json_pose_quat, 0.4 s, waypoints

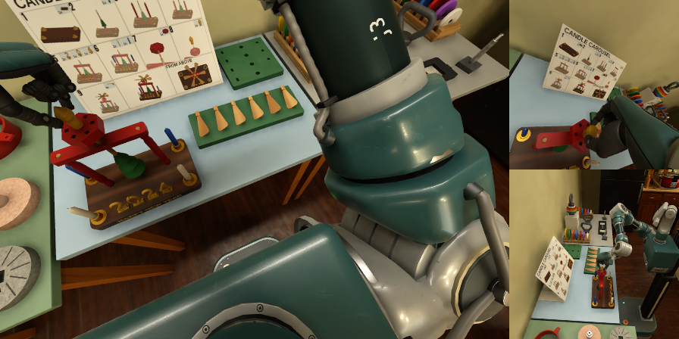R 423 170 1079, -1 -1 -100, 87 -49 0, 8, tips 15 30 124, 15 64 125, 6 44 70, -10 41 62, -21 40 56. Base. Camera 108 -24 1326, 38 -17 -91, -40 -92 0
{"arm": {"position": [0.423, 0.170, 1.079], "rotation": [0.002, 0.862, 0.506, -0.005], "gripper": 0.008, "thumb": [0.015, 0.030, 0.124], "index": [0.015, 0.064, 0.125], "middle": [0.006, 0.044, 0.070], "ring": [-0.010, 0.041, 0.062], "little": [-0.021, 0.040, 0.056]}, "base": [0.000, 0.000, 0.000]}

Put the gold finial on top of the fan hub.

{"arm": {"position": [0.423, 0.171, 1.075], "gripper": 0.010, "thumb": [0.015, 0.029, 0.124], "index": [0.015, 0.066, 0.125], "middle": [0.006, 0.044, 0.069], "little": [-0.021, 0.040, 0.057]}}
